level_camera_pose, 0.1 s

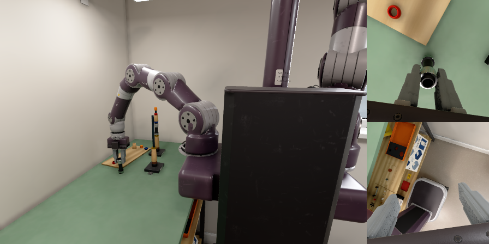R 473 216 738, -30 90 32, 93 20 31, 94. L -320 436 899, 0 100 -1, 100 0 -8, 26. Base. Camera 504, 0 25 97, 100 0 0
R618554434470590532593520531094 L420609475500600499600500492026 B500500500

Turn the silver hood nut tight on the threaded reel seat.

L420610474499600499584500446016
